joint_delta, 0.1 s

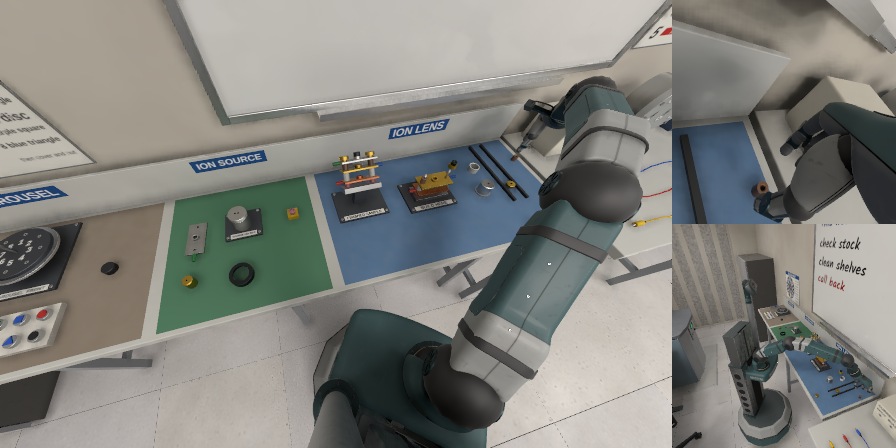R joints 11 48 51 44 7, 798 -126 68, 2 7 -100, 96 -29 0, 33, tips 15 14 125, 15 80 126, 6 44 74. Torso joints 460. Base. Head 23 58. Camera 4 199 547, 49 20 -85, 38 -92 0

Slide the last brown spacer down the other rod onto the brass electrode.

R499504499494501500t500500500i500500500m500500500 B500500500
